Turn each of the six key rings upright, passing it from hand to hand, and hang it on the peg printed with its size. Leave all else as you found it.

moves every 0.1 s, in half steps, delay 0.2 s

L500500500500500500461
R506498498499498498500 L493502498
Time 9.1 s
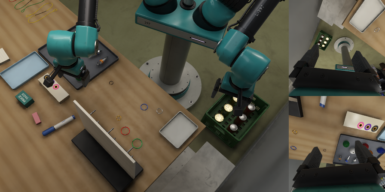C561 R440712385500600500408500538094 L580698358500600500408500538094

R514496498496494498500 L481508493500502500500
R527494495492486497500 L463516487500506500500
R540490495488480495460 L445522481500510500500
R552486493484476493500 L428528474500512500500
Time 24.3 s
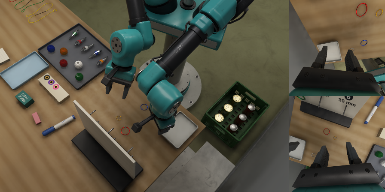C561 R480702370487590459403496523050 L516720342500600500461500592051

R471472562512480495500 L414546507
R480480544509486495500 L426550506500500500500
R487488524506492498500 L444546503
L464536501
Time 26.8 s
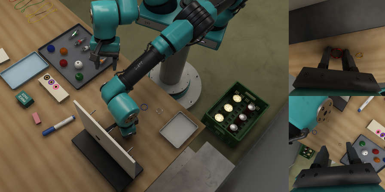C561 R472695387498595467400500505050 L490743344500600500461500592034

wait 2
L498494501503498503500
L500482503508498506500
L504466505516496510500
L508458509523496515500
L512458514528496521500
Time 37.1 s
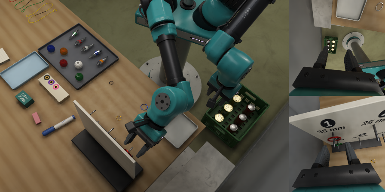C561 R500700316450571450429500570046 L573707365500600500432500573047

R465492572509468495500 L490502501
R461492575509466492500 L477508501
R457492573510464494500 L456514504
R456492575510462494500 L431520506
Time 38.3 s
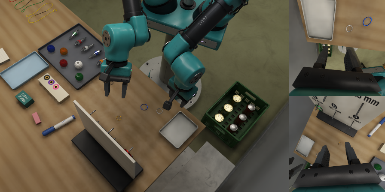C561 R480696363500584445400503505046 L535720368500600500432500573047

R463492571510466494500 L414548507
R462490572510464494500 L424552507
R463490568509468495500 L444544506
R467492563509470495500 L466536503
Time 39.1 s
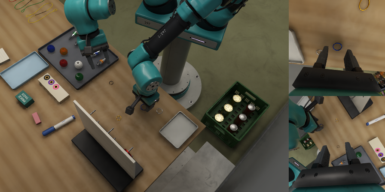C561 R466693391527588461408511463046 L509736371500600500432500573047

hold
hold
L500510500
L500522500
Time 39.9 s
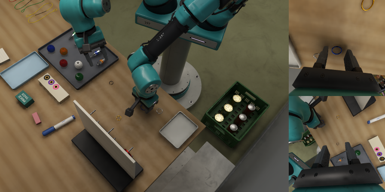C561 R465693392528589463409512461046 L508742371500600500432500573047

L502508499500500500460
L500506500500498500460
L498504501500498500466
L498504501500500500500
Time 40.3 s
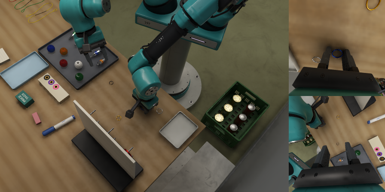C561 R465693392528589463409512461046 L509743371500600500432500573029

hold
hold
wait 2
L498494501503500503500
L498484501508500506500
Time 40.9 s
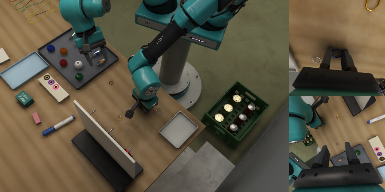C561 R465693392528589463409512461046 L508743371500600500432500573029

L500468500515500514500
L500460497520500520500
L502458496524500522500
R498500501 L502462496526500525500
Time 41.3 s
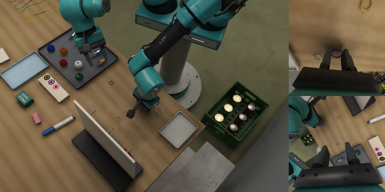C561 R465693392528588463409512461046 L508738371490599509432487572029

L503466495528500526500
L503468492528502526500
L503470492528502526500
R502500499 L503470492528500526500
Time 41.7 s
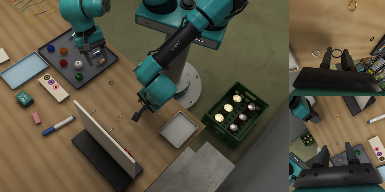C561 R465693392528588463409512461046 L509730370473592529437461567029

R512502492497498500500 L506470492528500526500
R527506485493496498500 L506470492528500526500
R548512473490490498500 L505470490528500526500
R564518461486486496500 L505470490526500525500
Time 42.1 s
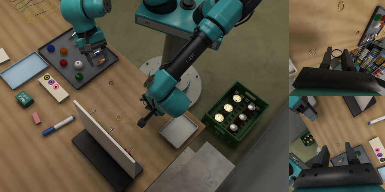C561 R468693390529587461410512459046 L510723368456577546447436556029

R580522452483484496500 L505470490526500525500
R588522449480482496500 L506468492528500526500
R592524448480480496500 L508470491529502525500
R589522447480482496500 L505470490528502526500
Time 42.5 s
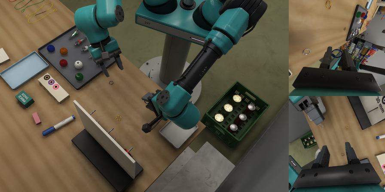C561 R484698380536582455416508447046 L511716366443557560461418541029

R588522449480482496500 L507470489528500526500
R580520455482482494500 L507468489528500526500
R564516464486486496500 L508468488528500526500
R542510475490492498500 L507470489526500525500
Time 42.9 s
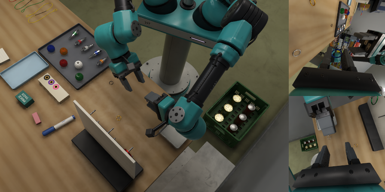C561 R503703369545574450424503435046 L512709364435531569479405523029

R524504485493496498500 L508472491524500522500
R510502494 L505476493521500519500
L505482493517500514500
L503488495512500511500
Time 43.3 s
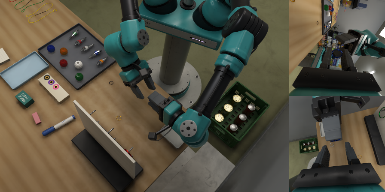C561 R509704366548571448427500432046 L514703362432508573495400506029

L503492497506500508500
hold
hold
hold
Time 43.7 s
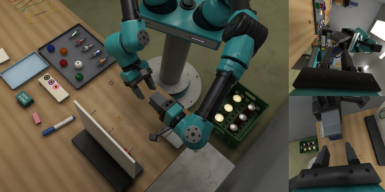C561 R509704366548571448427500432046 L514701361432499573501400500029

R505500493
R511500488
R515500484
R515500484
R512500490
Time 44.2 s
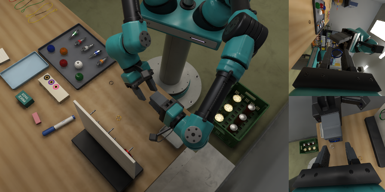C561 R511704364548571448427500432046 L514701361432500573500400500029

R508498494500500500460
R503500495500500500460
R502500496500500500460
R502500499500500500467
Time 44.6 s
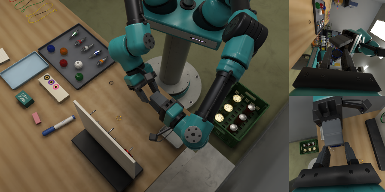C561 R513704362548571448427500432033 L514701361432500573500400500029

hold
hold
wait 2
L498500501500500500513
hold
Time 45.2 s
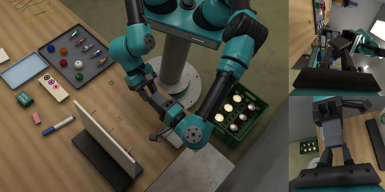C561 R513704362548571448427500432029 L514701361432500573500400500029

L500500500
hold
R494502502 L506500495499500498500
R487502506503504500500 L514502485497500497500
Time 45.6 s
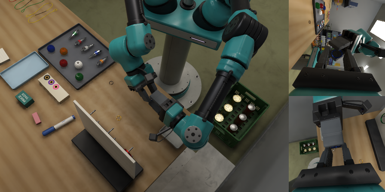C561 R513704361548571448427500432029 L514701361432500573500400500042

R481504506507510502500 L525504476494500492500
R477508501514516504500 L538508470487500488500
R473514496517524504500 L542510472480500480500
R472516492520528504500 L534514487476500475500
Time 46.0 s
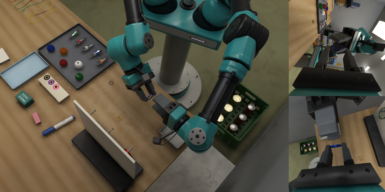C561 R509705362544574449422503437029 L520702356432508573495400506042

R471516491519530507500 L527514501474500475500
R471516488518532508500 L522516507472500474500
R471516488515532508500 L519516510472500474500
R470514489514534507500 L518516511472500474500
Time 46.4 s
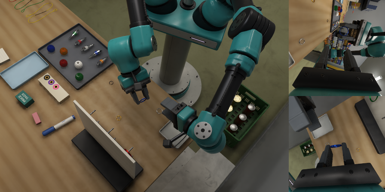C561 R503709360530583452410507457029 L526706355436533569477406524042

R471514491512534508500 L518516511472500474500
R471514491509534511500 L518514511471500472500
R471514491506534510500 L519514510472500474500
R470514489505536509500 L519514513472500474500
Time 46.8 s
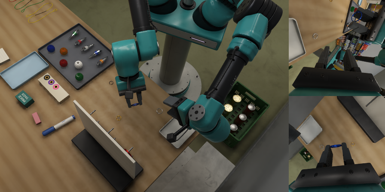C561 R496712358513588455402504481029 L530709357445559559460419543042

R470514489503536510500 L519516513472500474500
R471512488499536511500 L519514510471500472500
R471510488496536511500 L519514510471500472500
R470512489495534510500 L519514510472500474500
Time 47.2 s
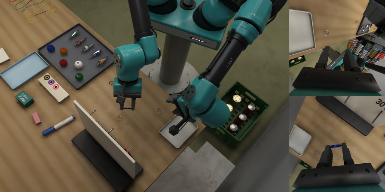C561 R490714356494590456400497508029 L534712360458579544446439558042

R470512489492534509500 L520512512472500474500
R471512488489534509500 L519512510472500474500
R470510486487534509500 L519512510472500474500
R468512488485532507500 L519512510472500474500
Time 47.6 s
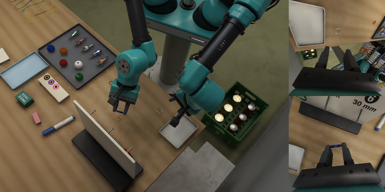C561 R484717353476586455406491533029 L539715362475593526436464568042

R470512489482532507500 L519510510474500475500
R471512488481530506500 L518510508478500477500
R471510488480528504500 L514508507482500482500
R472510489481526503500 L510504505485500486500
